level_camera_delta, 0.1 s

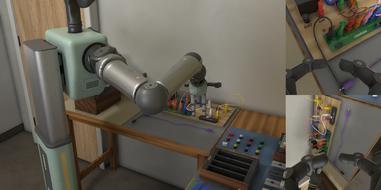R 245 566 1281, 21 71 68, -10 70 -70, 16, tips 0 -18 129, 23 102 130, 0 16 131, -23 102 129. L 21 760 1696, 64 73 24, 42 -8 -90, 17, tips 0 18 129, 23 -102 129, 0 -16 131, -23 -98 133. Base. Camera 849, -1 40 92, 100 3 0

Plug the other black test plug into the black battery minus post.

R500500500500500500499t500500500i500501499m500500500r500500500 L488502486487496517501t500501500i500500500m500499500r500495495 B500500500
